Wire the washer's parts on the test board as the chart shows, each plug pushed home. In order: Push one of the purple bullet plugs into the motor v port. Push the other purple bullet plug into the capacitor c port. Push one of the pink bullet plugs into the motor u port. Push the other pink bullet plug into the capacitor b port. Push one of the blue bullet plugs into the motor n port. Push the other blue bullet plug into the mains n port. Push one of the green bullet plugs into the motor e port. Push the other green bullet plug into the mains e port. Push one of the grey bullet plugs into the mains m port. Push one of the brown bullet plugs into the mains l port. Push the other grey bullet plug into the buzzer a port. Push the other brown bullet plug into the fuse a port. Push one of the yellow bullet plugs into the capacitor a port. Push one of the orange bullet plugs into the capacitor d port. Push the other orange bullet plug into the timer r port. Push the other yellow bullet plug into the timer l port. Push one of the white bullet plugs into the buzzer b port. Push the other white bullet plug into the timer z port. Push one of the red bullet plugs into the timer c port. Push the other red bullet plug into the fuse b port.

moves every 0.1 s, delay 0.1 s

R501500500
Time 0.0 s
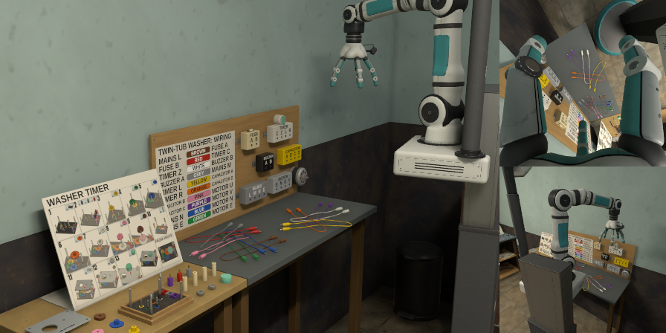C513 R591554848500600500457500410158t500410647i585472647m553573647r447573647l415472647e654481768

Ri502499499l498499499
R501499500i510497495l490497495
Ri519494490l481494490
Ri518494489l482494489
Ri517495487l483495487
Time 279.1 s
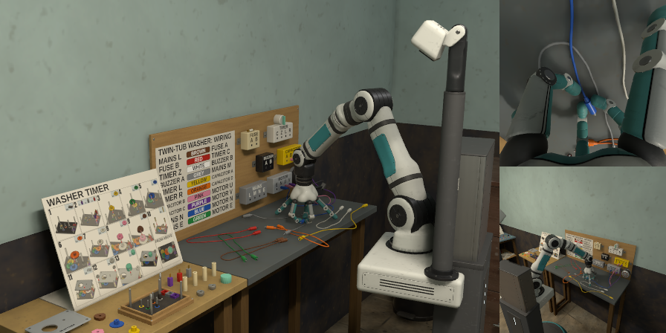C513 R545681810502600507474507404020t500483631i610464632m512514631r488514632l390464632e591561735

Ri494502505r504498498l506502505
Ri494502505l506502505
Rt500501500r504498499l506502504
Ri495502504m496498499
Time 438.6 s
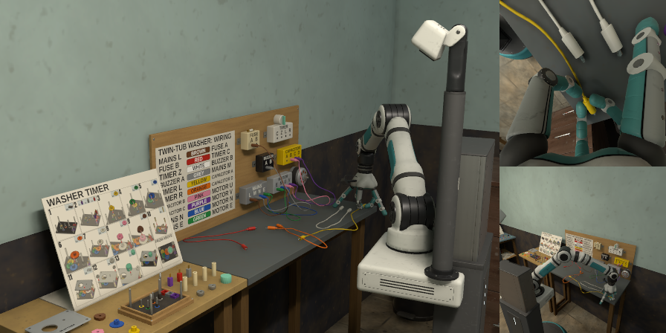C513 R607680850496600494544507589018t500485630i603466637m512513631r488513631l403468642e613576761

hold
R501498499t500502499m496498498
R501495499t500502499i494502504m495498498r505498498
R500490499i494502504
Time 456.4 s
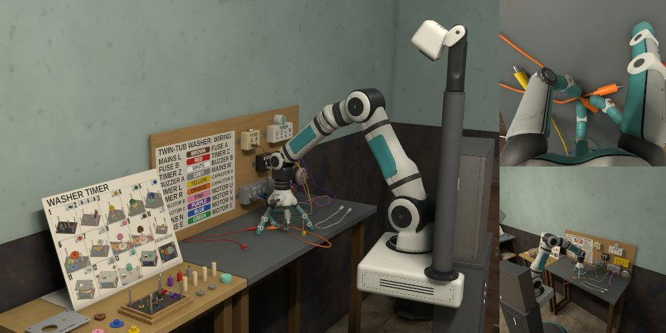C513 R524680783502600493475507596019t500484629i599468640m512514631r488514631l401468640e584560728

Rt500502500m496498499r504498498
Ri496501502
Ri497501502m496498498l507502504
Rt500502499i496501502m496497498r505497498
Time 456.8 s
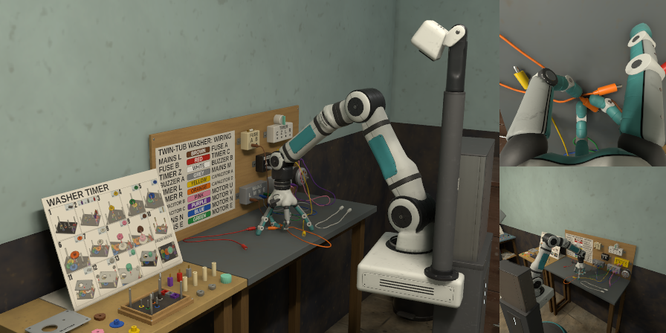C513 R524680783502600493475507596018t500485630i598468641m512513632r488513632l402468640e584560728

hold
R501499500
R501497500i495502503m495498498
R501491500i495502503l507502504
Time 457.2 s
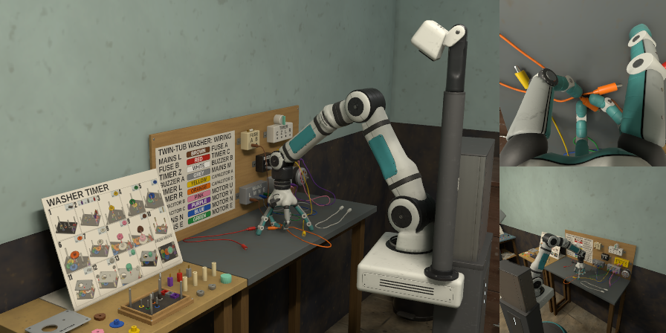C513 R524679783502600493475507596017t500485630i597468641m512512632r488512632l404469642e584560728

R501486500t500498503i514496490m497502501r502502501l486496490
R501480500t500497504i515495489r503502501l484495489
R501478500l487496491
R501480500t500498502i508497493m496502500r504501500l491497493
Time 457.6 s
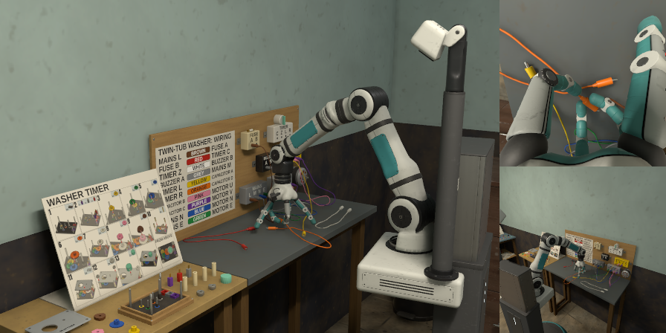C513 R524673783501600493475507596020t500483633i607465634m512514633r487514634l394466635e586559726

R501485500t500499500m495501499r505500499l494498495
R500491500t500500499r505500498
Rt500501499i501500499m495500498r506500498
Rr506500497
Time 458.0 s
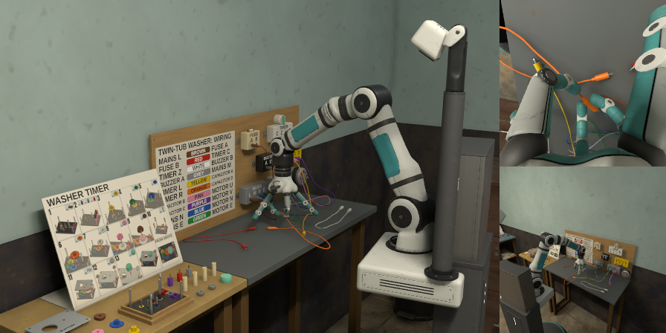C513 R524667783501600493475507596021t500482633i612463629m512515634r488515634l388463630e588557724

Rm494499497r506499497
Rr507499497
Rr507499497
Rm493499497
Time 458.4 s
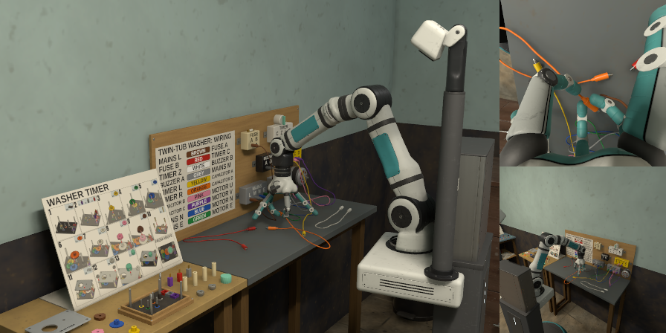C513 R524668783501600493475507596021t500483633i612463629m512515634r488515634l388464630e588557724

Rt500501499r508499496
Rm493498496r508498496
Rm492498496
Rr508498496
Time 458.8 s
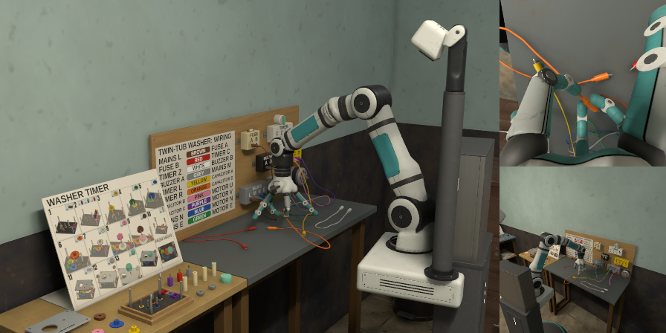C513 R524668783501600493475507596020t500483633i612463629m512515633r488515633l388464630e588557724

Rm492498496r509498496
hold
Rm491498496
Rr509498495
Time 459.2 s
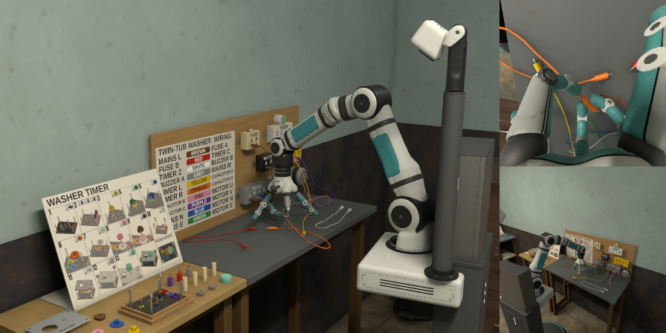C513 R524668783501600493475507596020t500483633i612463629m512515633r488514633l388464630e588557724

Rr510498495
Rm491497495
Rm490497495
hold
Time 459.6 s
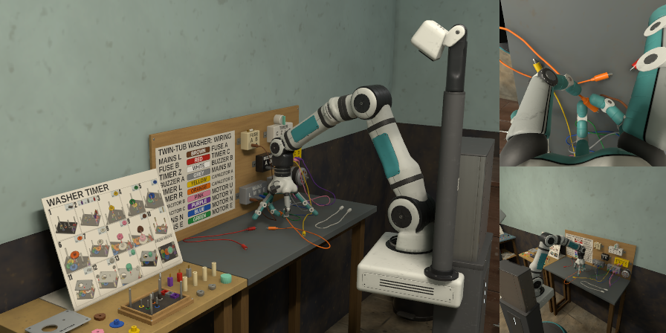C513 R524668783501600493475507596020t500483633i612463629m512514633r489514633l388464630e588557724

Rr511498495
Rm490497495
Rm489497495
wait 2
R501496500r512498494
R501491500m488497494e500491500
R501483500t500501499e499483501
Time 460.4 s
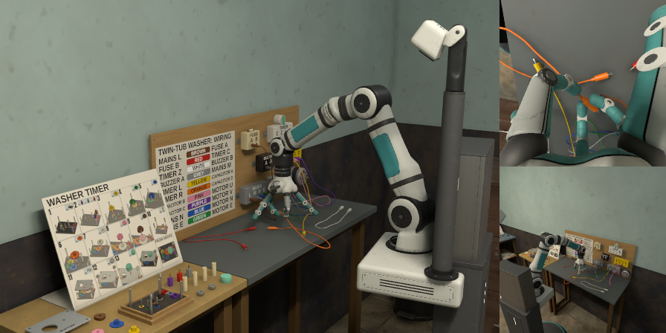C513 R524667783501600493475507596019t500483633i612463629m511514633r489514633l388464630e588556724

R501477500e499478500
R501473499r513498494e501478499
R501474499e501479499
R501478500m487497494e500480500
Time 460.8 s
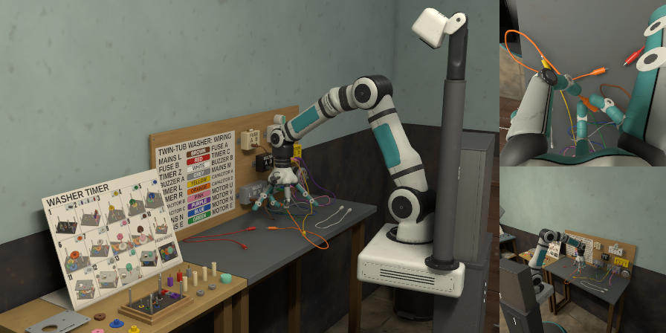C513 R524656783501600493475507596019t500483632i612463629m511514633r489514633l388464630e588546724

R501480500e499480501
R501479500r514497494e499479501
R501477500e500479500
R501478500t500501500e500480500
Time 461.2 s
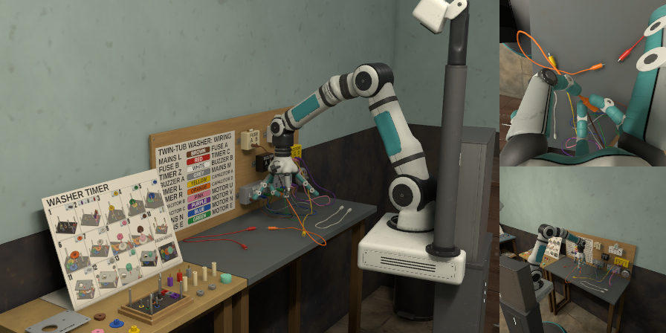C513 R524649783501600493475507596019t500483632i612463629m511514633r489514633l388464630e588539724

R501480500m486497493e499481501
R501483500r514498493e498481501
R501488500e497483502
hold
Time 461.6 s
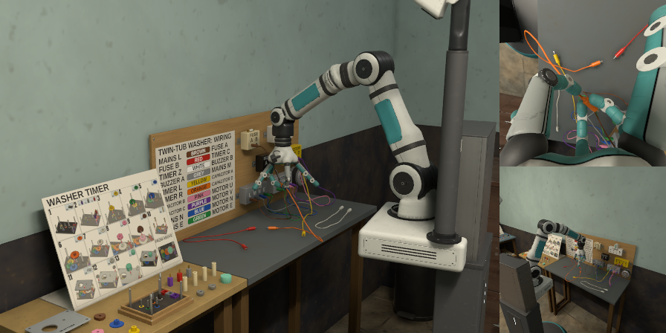C513 R524640783501600493475507596019t500483633i612463629m511514633r489514633l388464630e588531724

Rm486498492r515498492
Rt500501499
Rm485498492
hold
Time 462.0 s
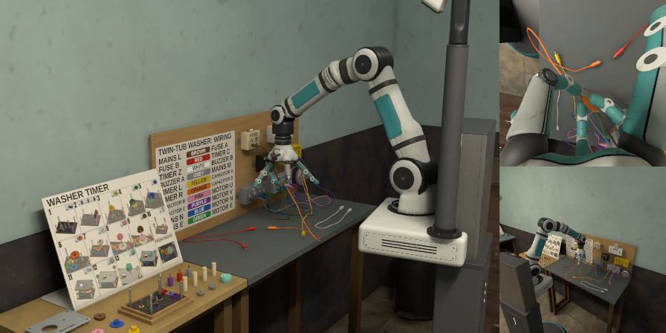C513 R524639783501600493475507596019t500483633i612463629m511514633r489514633l388464630e588529725

R501498500
hold
hold
hold
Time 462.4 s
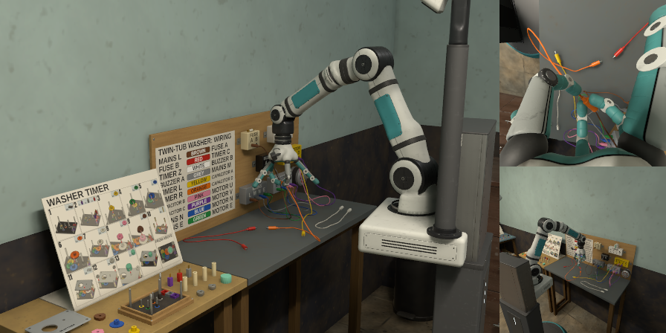C513 R524639783501600493475507596019t500483633i612463629m511514633r489514633l388464630e588528724

Rm484498492r516499492
B500499500
B499497500
B499495500
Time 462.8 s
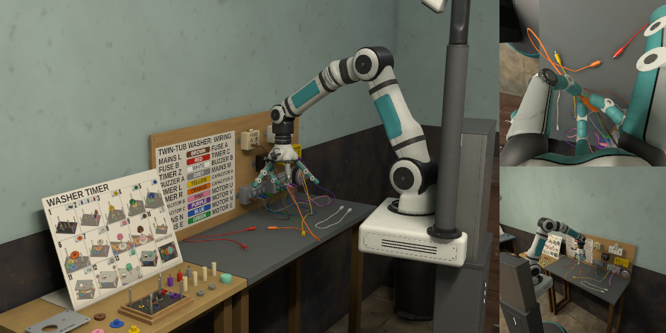C513 R524639783501600493475507596019t500483633i612463629m511514633r489514633l388464630e588528725

R502499500 B499494500
B499493500
Rr516499491 B499492500
Rt500500499m483498491 B499491500
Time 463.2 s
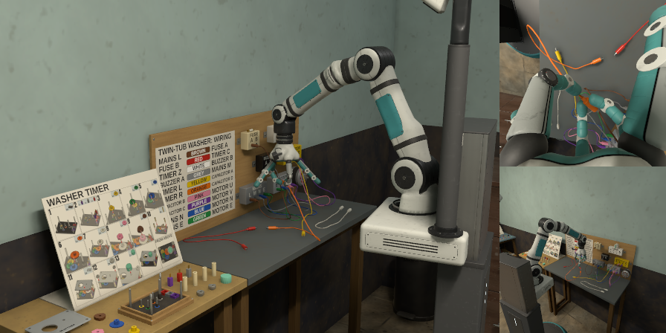C513 R526639786501600493475507596019t500483633i612463629m511514633r489514633l388464630e590528727

Rr517499491 B498490500
B498490500
Rr517499492 B498490500
B498490500
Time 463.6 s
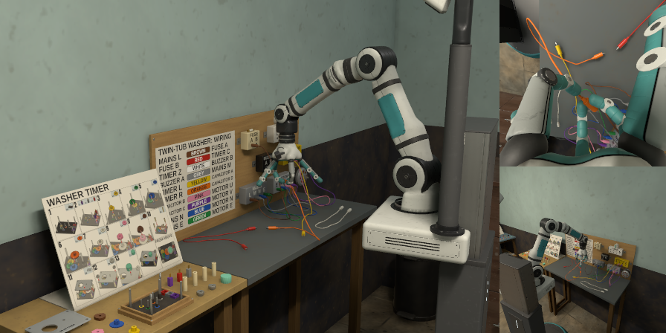C513 R528639789501600493475507596019t500483632i612463629m511514632r489514632l388464630e592528730

Rt500501500m483498492 B498490500
Rm482498492r518499492 B499491500
B499493500
Rm482498491 B499494500
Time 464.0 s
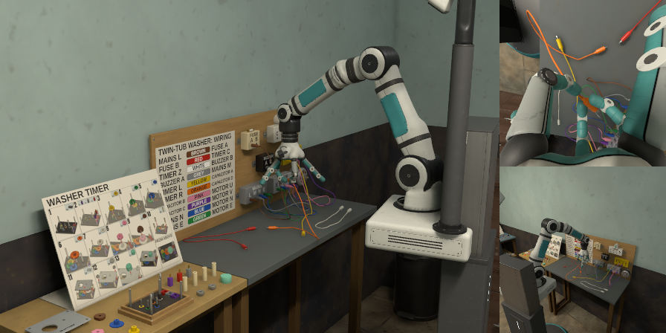C513 R530639793501600493475507596019t500483632i612463629m511514633r489514633l388464630e594528734

B499495500
B499496500
hold
B500497500
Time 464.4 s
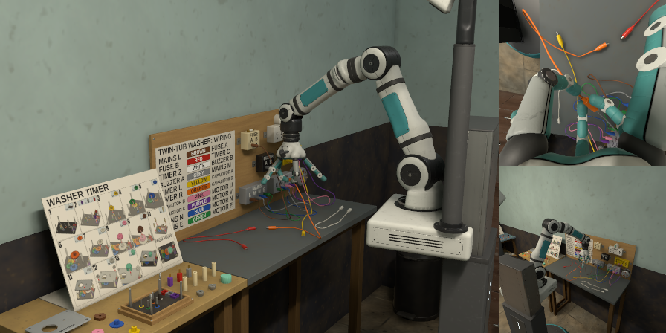C513 R532639794501600493475507596019t500483632i612463629m511514633r489514633l388464630e595528735

Rr519498491 B499490500
B497482500
Rt500500501m481497490 B497483500
B499491500
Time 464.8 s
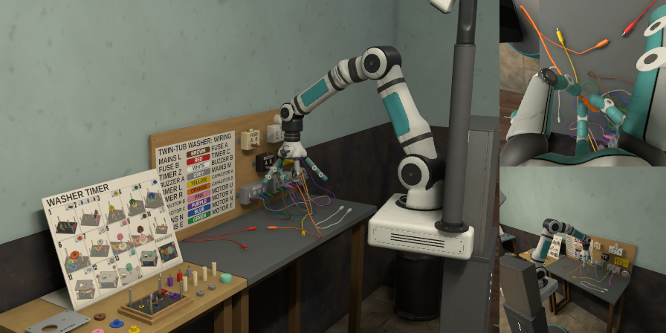C513 R534639798501600493475507596019t500483632i612463629m511514633r489514633l388464630e599528740

Rr519498490
hold
Rt500500499m481497489
hold
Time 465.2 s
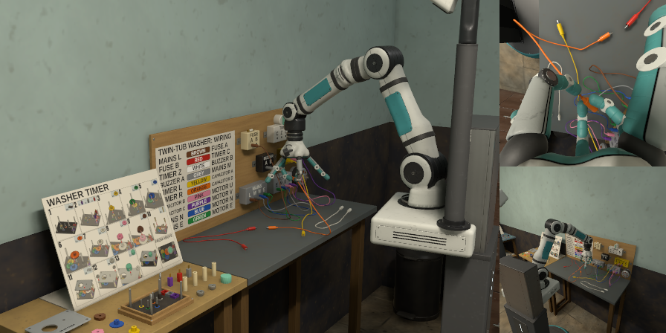C513 R535639799501600493475507596019t500483633i612463629m511514633r489514633l388464630e599528741

hold
Rr520498490
hold
Rr520498489
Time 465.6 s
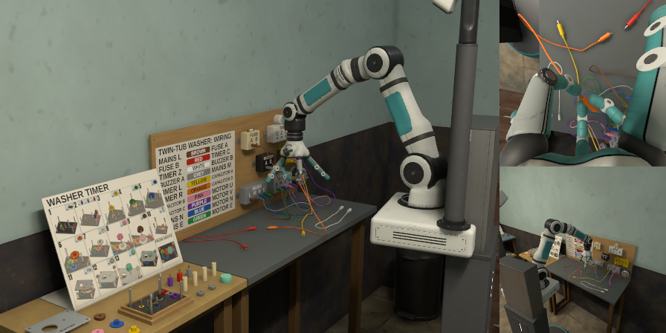C513 R535639799501600493475507596019t500483632i612463629m511514633r489514633l388464630e599528741

hold
Rm480497489
R504495500501499500500t500501500
R513483502503497501500
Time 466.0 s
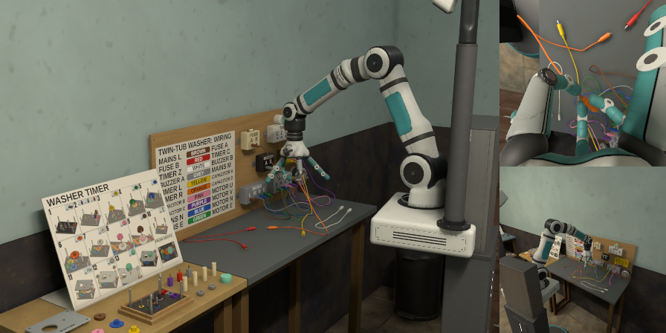C513 R535639799501600493475507596019t500483632i612463629m511514633r489514633l388464630e599528741

R523470505506494502500r521498489
R533461509508491502500
R539458513508490502500
R543460517508490503500
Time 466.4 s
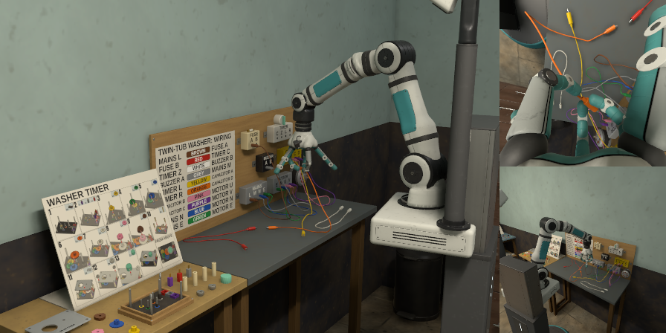C513 R544628802499600501466498594019t500483633i613463629m511514633r489514633l388464630e608523733

R546464521508490503500r521497489
R549467524508491503500
R550471527508491504500
R549475530508490504500
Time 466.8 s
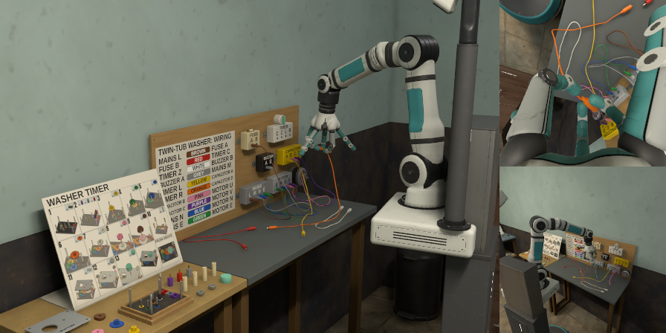C513 R563612811492599513453485587019t500483633i613463629m511514633r489514633l388464630e621520722

R549480533507490504500
R548485537507490504500m479497489
R545490540507490504500t500500499m479497488
R541496544507489505500
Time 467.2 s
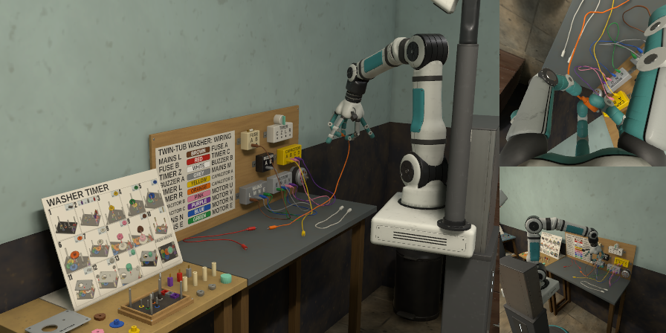C513 R586602828481596522441471575019t500483633i613463629m511514633r489514633l388464630e626519720

R535503547507489505500r522497488
R525511548507489505500m479496488
R512518547506489505500
R499526546505488505500
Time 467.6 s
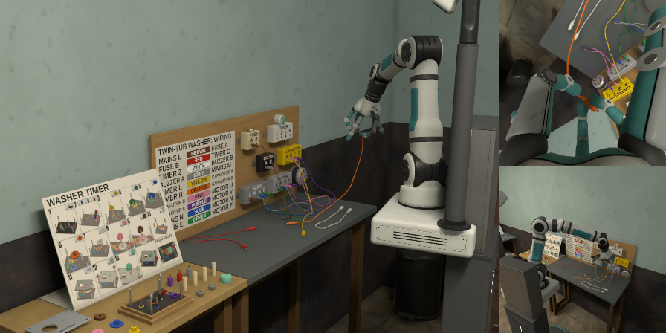C513 R598604846471592526433461563019t500483632i613463629m511514633r489514633l388464630e626521731

R488533545505488505500
R478537543504490505500t500501500
R470538540504491504500
R465538536504491504500
